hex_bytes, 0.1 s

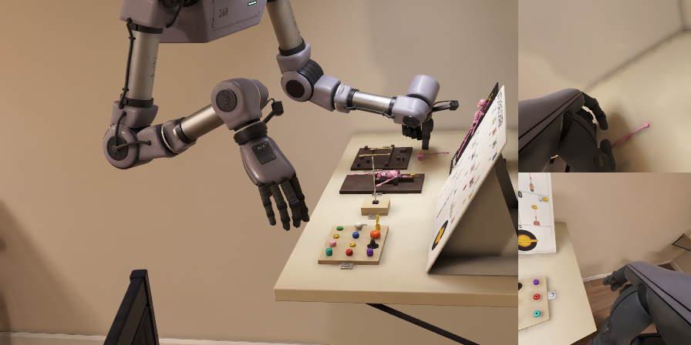R -12 562 1478, 4 97 24, 48 19 -86, 96, tips 15 -12 123, 26 105 124, 5 106 125, -16 106 122, -40 102 103. L 380 703 2182, 1 100 9, -2 9 -100, 5, tips 15 -32 109, 22 -61 109, 5 -43 74, -11 -40 66, -27 -38 59. Base. Camera 724, -3 32 95, 99 11 0

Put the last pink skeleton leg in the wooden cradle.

800800800800800800000800800800800800800800800800800800800800800800800800800800800800F16800800800800800800800800800800800800800800800800800800
